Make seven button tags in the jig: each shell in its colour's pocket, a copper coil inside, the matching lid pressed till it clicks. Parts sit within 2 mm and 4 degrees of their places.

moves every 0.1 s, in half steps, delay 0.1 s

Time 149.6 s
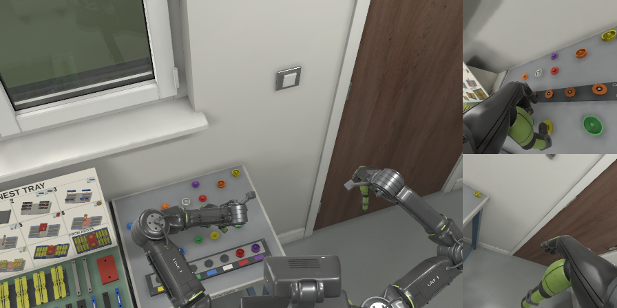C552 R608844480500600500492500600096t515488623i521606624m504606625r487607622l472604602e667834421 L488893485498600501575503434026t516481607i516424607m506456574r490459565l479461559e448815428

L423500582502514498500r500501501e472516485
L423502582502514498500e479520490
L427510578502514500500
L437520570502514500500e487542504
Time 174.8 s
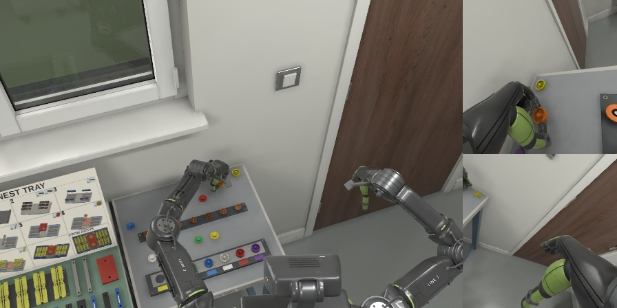C552 R608844480500600500492500600096t515488623i521606624m504606625r487607622l472604602e667834421 L497896526501600502447502415017t516479606i518438608m507456572r490460564l479461558e451834436

L462474408500510500500m500500497r500500497l500500498e420466437
L459488399500512498500i500505498m500500497l500500498e419478429
L459496399498512498500e426490426
L461498400498510500500t499498499m500499498r500499498l500499498e432502425
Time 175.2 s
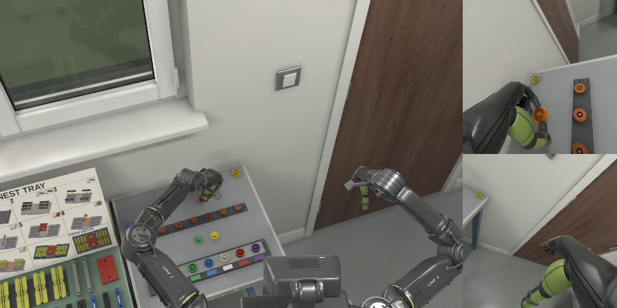C552 R608844480500600500492500600096t515488623i521606624m504606625r487607622l472604602e667834421 L489891507501600503441503419016t517478607i518438608m507456568r490460561l479461555e434829420

L461500398498510500500e437506420
L459500397498510500500e442510415
L459500397498512500500e449514412
L459498397498512500500e455518409
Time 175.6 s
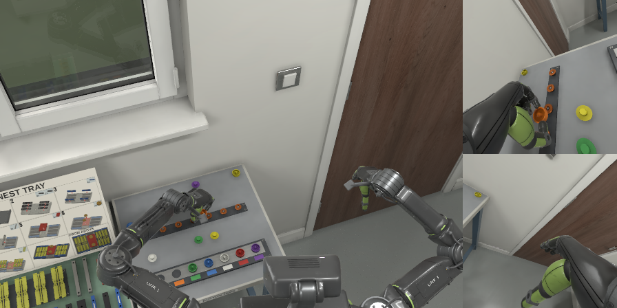C552 R608844480500600500492500600096t515488623i521606624m504606625r487607622l472604602e667834421 L480892486502600503435503424017t517478607i518438608m507455567r490459560l478460554e421831401

L459498397498510500500e461522402
L461498400500510500500
L461500400498512500500
L459500399498512500500
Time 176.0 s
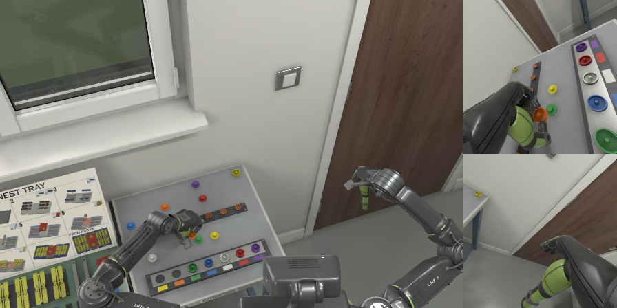C552 R608844480500600500492500600096t515488623i521606624m504606625r487607622l472604602e667834421 L472891464502600503430503429017t517478607i518438608m507455567r490459560l478460553e414837379

L461504400498510500500
L464514406498510500500
L468522417498510500500
L479528447
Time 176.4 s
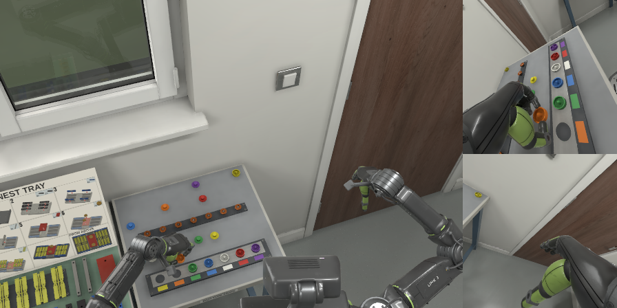C552 R608844480500600500492500600096t515488623i521606624m504606625r487607622l472604602e667834421 L464893445502600503425503434017t517478607i518438608m507455567r490459560l478460553e414843361

L490528476498504502500e505516474
L497518493e499508492
L498504500
hold
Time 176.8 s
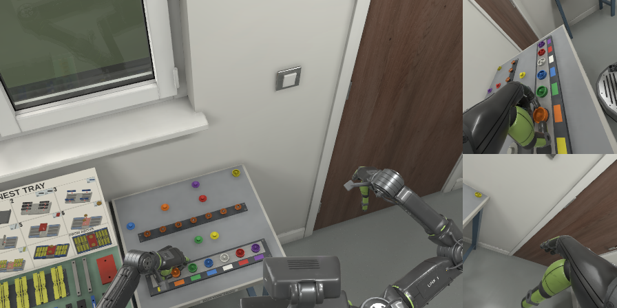C552 R608844480500600500492500600096t515488623i521606624m504606625r487607622l472604602e667834421 L461898438502600502423502436017t517478607i518438608m507455567r490459560l478460553e415847353

hold
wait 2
L502498500
L502498502
hold
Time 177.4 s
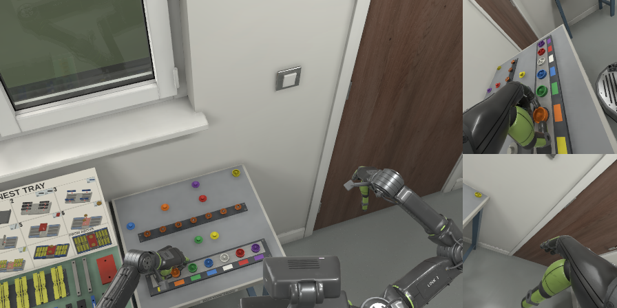C552 R608844480500600500492500600096t515488623i521606624m504606625r487607622l472604602e667834421 L461898438502600501423502437017t517478607i518438608m507455567r490459560l478460553e415846354

hold
hold
L504504501
L506510503t498499499i501505498r500499499
L504510503
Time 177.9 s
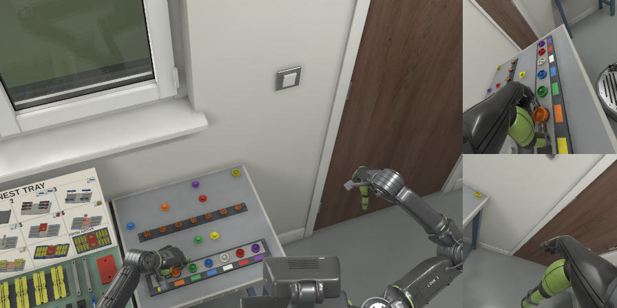C552 R608844480500600500492500600096t515488623i521606624m504606625r487607622l472604602e667834421 L461899438502600501423502437017t517478607i518438608m507455567r490459560l478460553e415846354

L502506500
L502502500
hold
hold
